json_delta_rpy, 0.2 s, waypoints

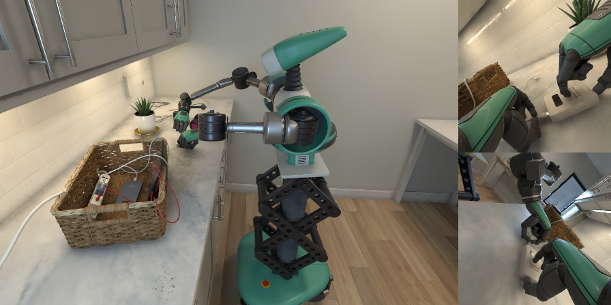R 536 -201 940, 11 34 -93, -14 93 32, 24, tips 15 19 124, 15 74 125, 6 44 74, -10 40 66, -22 39 60. L 508 -96 922, 36 -6 -93, -88 -35 -31, 0, tips 16 -37 107, 19 -51 108, 7 -45 63, -10 -43 56, -22 -42 50. Base. Camera 236 1007 1494, 4 -88 -47, -100 -5 1

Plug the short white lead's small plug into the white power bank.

{"right": {"position": {"x": 0.2, "y": 0.1, "z": -11.5}, "rotation": {"roll": -1.3, "pitch": 0.3, "yaw": 0.1}, "grip": 0.23, "thumb": {"thumb_x": 0.0, "thumb_y": 0.6, "thumb_z": 0.1}, "index": {"index_x": 1.0, "index_y": -3.0, "index_z": 1.0}, "middle": {"middle_x": 0.0, "middle_y": -0.5, "middle_z": -0.2}, "ring": {"ring_x": -0.4, "ring_y": 0.0, "ring_z": 0.2}, "little": {"little_x": 0.2, "little_y": 0.1, "little_z": 0.0}}, "left": {"position": {"x": 1.7, "y": -3.9, "z": -1.3}, "rotation": {"roll": 0.0, "pitch": 0.1, "yaw": 0.0}, "thumb": {"thumb_x": 2.6, "thumb_y": -11.5, "thumb_z": -6.5}, "index": {"index_x": 2.5, "index_y": 10.6, "index_z": -7.5}, "middle": {"middle_x": 0.0, "middle_y": 0.3, "middle_z": 0.0}, "ring": {"ring_x": -0.1, "ring_y": -0.2, "ring_z": 0.3}, "little": {"little_x": 0.4, "little_y": 0.0, "little_z": -0.2}}}
